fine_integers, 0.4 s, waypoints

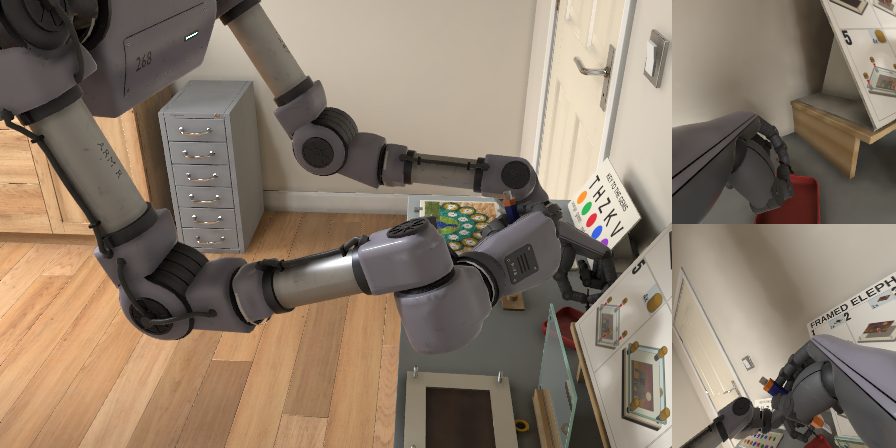R 530 8 290, -15 96 -24, 91 23 36, 8, tips 15 34 124, 21 58 125, 5 57 125, -12 43 56, -28 40 51. L 652 173 63, 17 -50 -85, -98 0 -20, 0, tips 15 -38 108, 21 -52 109, 5 -44 67, -12 -41 59, -27 -39 54. Base. Camera 551 -782 712, -27 83 -49, 96 29 -3
52999,842,29003,-9954,-17386,-12304,825,1508,3424,12406,2143,5807,12470,500,5691,12459,-1176,4280,5601,-2772,4006,5092,65211,17336,6313,19354,-20477,7403,0,1499,-3793,10771,2131,-5209,10928,500,-4361,6696,-1157,-4137,5916,-2735,-3860,5407,0,0,0

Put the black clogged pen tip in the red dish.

53020,845,29023,-9952,-17386,-12307,0,1959,6879,10692,2045,4229,11816,500,3588,11158,-1157,4204,5560,-2742,3973,5124,64961,17348,3924,19354,-20478,7404,0,1607,-4063,10686,2136,-4962,10833,500,-4360,6741,-1139,-4066,5976,-2714,-3866,5400,14,1,0
